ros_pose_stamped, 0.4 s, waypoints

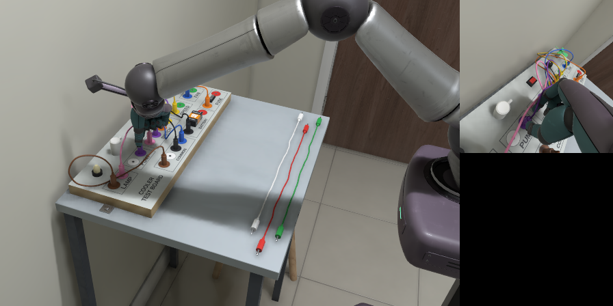R 718 11 890, 14 3 -99, 26 -97 1, 8, tips 15 30 124, 16 63 125, 6 43 74, -10 40 65, -21 39 59. Base. Camera 288 787 1534, 22 -76 -61, -94 -32 7
pose: {position: {x: 0.7179, y: 0.0107, z: 0.8896}, orientation: {x: -0.989, y: -0.131, z: -0.070, w: 0.007}}
gripper: {position: 0.0082}
thumb: {thumb_x: 0.0150, thumb_y: 0.0300, thumb_z: 0.1243}
index: {index_x: 0.0157, index_y: 0.0631, index_z: 0.1253}
middle: {middle_x: 0.0064, middle_y: 0.0433, middle_z: 0.0743}
ring: {ring_x: -0.0097, ring_y: 0.0404, ring_z: 0.0651}
little: {little_x: -0.0215, little_y: 0.0388, little_z: 0.0592}
base: {forward: 0.0000, left: 0.0000, turn_left: 0.000}

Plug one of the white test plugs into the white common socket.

pose: {position: {x: 0.6704, y: 0.0262, z: 0.9496}, orientation: {x: -0.998, y: -0.023, z: -0.067, w: -0.003}}
thumb: {thumb_x: 0.0153, thumb_y: 0.0292, thumb_z: 0.1243}
index: {index_x: 0.0156, index_y: 0.0632, index_z: 0.1253}
middle: {middle_x: 0.0063, middle_y: 0.0432, middle_z: 0.0744}
ring: {ring_x: -0.0098, ring_y: 0.0405, ring_z: 0.0653}
little: {little_x: -0.0210, little_y: 0.0393, little_z: 0.0583}
base: {forward: -0.0006, left: 0.0004, turn_left: 0.000}
